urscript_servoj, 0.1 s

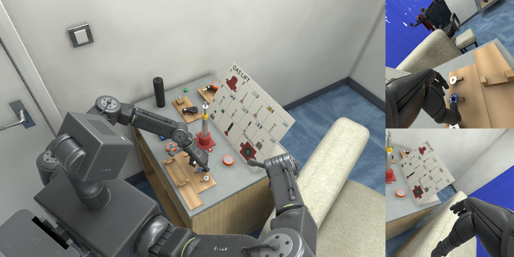R joints -4 133 -1 123 97 -33 46, 466 -326 1046, 0 0 -100, 100 0 0, 81, tips 13 -10 103, 18 89 104, 3 90 105, -11 90 102, -24 88 86. L joints 78 25 -106 85 103 -35 -37, 492 -13 770, 0 0 -100, -6 100 0, 20, tips 14 -17 90, 14 -62 91, 5 -36 62, -8 -34 56, -18 -33 50. Torso joints 670. Base. Camera -88 -389 1865, 53 37 -77, 56 -83 -1
servoj([-0.0731, 2.3242, -0.0103, 2.1483, 1.6990, -0.5777, 0.7982]) # right
rq_move(0) # right
set_thumb([0.013, -0.010, 0.103]) # right
set_index([0.018, 0.089, 0.104]) # right
set_middle([0.003, 0.090, 0.105]) # right
set_ring([-0.011, 0.090, 0.102]) # right
set_little([-0.024, 0.088, 0.086]) # right
servoj([1.3617, 0.4312, -1.8566, 1.4856, 1.8033, -0.6179, -0.6544]) # left
rq_move(193) # left
set_thumb([0.014, -0.017, 0.090]) # left
set_index([0.014, -0.062, 0.091]) # left
set_middle([0.005, -0.036, 0.062]) # left
set_ring([-0.008, -0.034, 0.056]) # left
set_little([-0.018, -0.033, 0.050]) # left
set_torso([0.670])
set_base([0.000, 0.000, 0.0000])

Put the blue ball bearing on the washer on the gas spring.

servoj([1.3295, 0.4208, -1.8518, 1.4511, 1.8052, -0.6109, -0.6860]) # left
rq_move(191) # left
set_little([-0.017, -0.032, 0.050]) # left
set_base([0.000, 0.000, -0.0001])
